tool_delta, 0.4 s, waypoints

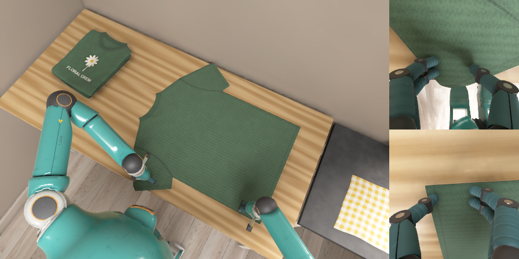R 241 1141 101, 0 100 0, -88 0 48, 52, tips 0 -36 145, 12 34 147, -12 34 146. L -216 1140 251, 0 100 1, 88 0 -48, 53, tips 0 35 146, 12 -34 147, -12 -34 147. Base. Camera 1958, 0 92 39, 100 0 0

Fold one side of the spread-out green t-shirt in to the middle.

R500500503500500500481t500514497i500489498m500490498 L500500503500500500482t500487497i500510498m500510498 B500500500
